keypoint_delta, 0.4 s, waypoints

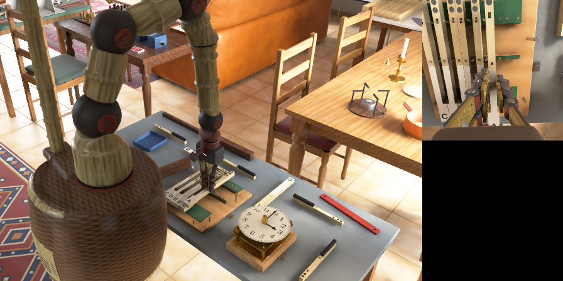R 11 1007 1252, -1 100 -1, 74 0 -67, 11. Base. Camera 1095, 1 54 84, 100 -2 0

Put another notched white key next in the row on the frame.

R501500498511501494494501509 B500500500
